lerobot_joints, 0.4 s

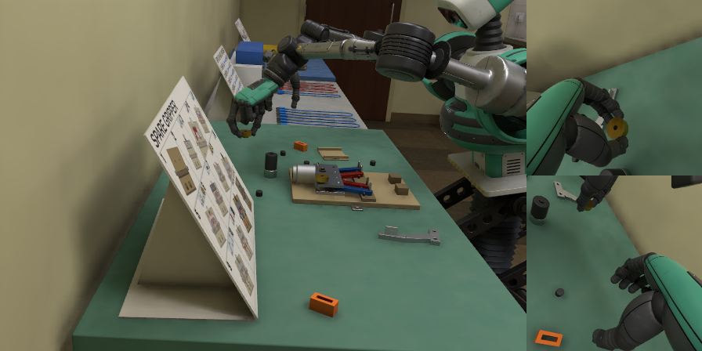R joints 106 57 -83 108 81 -66 23, 555 -151 128, 0 -1 -100, 86 51 -1, 67, tips 15 6 125, 21 88 126, 4 88 126, -12 88 122, -28 90 109. L joints 121 15 -109 78 73 -78 90, 646 37 100, 1 -1 -100, -91 -42 -1, 22, tips 15 -29 124, 23 -65 125, 6 -66 125, -10 -42 56, -22 -42 51. Torso joints 180. Base. Camera 617 1288 446, -2 -94 -35, -100 0 5
{"right_j1.pos": 106.0, "right_j2.pos": 57.2, "right_j3.pos": -82.9, "right_j4.pos": 108.5, "right_j5.pos": 81.3, "right_j6.pos": -65.7, "right_j7.pos": 23.2, "right_grip.pos": 69, "right_thumb_x.pos": 15.2, "right_thumb_y.pos": 5.9, "right_thumb_z.pos": 124.5, "right_index_x.pos": 20.8, "right_index_y.pos": 87.6, "right_index_z.pos": 125.5, "right_middle_x.pos": 4.0, "right_middle_y.pos": 87.5, "right_middle_z.pos": 125.8, "right_ring_x.pos": -12.2, "right_ring_y.pos": 88.2, "right_ring_z.pos": 122.0, "right_little_x.pos": -27.5, "right_little_y.pos": 90.2, "right_little_z.pos": 108.7, "left_j1.pos": 120.6, "left_j2.pos": 15.2, "left_j3.pos": -109.0, "left_j4.pos": 77.8, "left_j5.pos": 72.8, "left_j6.pos": -77.5, "left_j7.pos": 90.1, "left_grip.pos": 23, "left_thumb_x.pos": 14.7, "left_thumb_y.pos": -28.9, "left_thumb_z.pos": 123.7, "left_index_x.pos": 23.4, "left_index_y.pos": -65.0, "left_index_z.pos": 125.2, "left_middle_x.pos": 6.1, "left_middle_y.pos": -66.1, "left_middle_z.pos": 124.7, "left_ring_x.pos": -10.3, "left_ring_y.pos": -42.4, "left_ring_z.pos": 56.1, "left_little_x.pos": -21.8, "left_little_y.pos": -41.7, "left_little_z.pos": 50.6, "t1.pos": 180.1, "forward.pos": 0.0, "left.pos": 0.0, "turn_left.pos": 0.0}

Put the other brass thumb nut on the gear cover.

{"right_j1.pos": 106.1, "right_j2.pos": 57.1, "right_j3.pos": -82.8, "right_j4.pos": 108.4, "right_j5.pos": 81.4, "right_j6.pos": -65.8, "right_j7.pos": 23.2, "right_grip.pos": 69, "right_thumb_x.pos": 14.9, "right_thumb_y.pos": 6.5, "right_thumb_z.pos": 124.5, "right_index_x.pos": 20.9, "right_index_y.pos": 87.1, "right_index_z.pos": 125.6, "right_middle_x.pos": 4.0, "right_middle_y.pos": 87.4, "right_middle_z.pos": 125.8, "right_ring_x.pos": -12.2, "right_ring_y.pos": 88.1, "right_ring_z.pos": 122.0, "right_little_x.pos": -27.5, "right_little_y.pos": 90.2, "right_little_z.pos": 108.8, "left_j1.pos": 125.5, "left_j2.pos": 19.5, "left_j3.pos": -109.0, "left_j4.pos": 98.7, "left_j5.pos": 80.9, "left_j6.pos": -99.4, "left_j7.pos": 126.1, "left_grip.pos": 7, "left_thumb_x.pos": 17.3, "left_thumb_y.pos": -48.2, "left_thumb_z.pos": 117.3, "left_index_x.pos": 21.8, "left_index_y.pos": -54.5, "left_index_z.pos": 122.1, "left_middle_x.pos": 5.9, "left_middle_y.pos": -56.3, "left_middle_z.pos": 120.9, "left_ring_x.pos": -10.6, "left_ring_y.pos": -42.6, "left_ring_z.pos": 55.8, "left_little_x.pos": -21.4, "left_little_y.pos": -41.7, "left_little_z.pos": 50.6, "t1.pos": 179.4, "forward.pos": 0.0, "left.pos": 0.0, "turn_left.pos": 0.0}
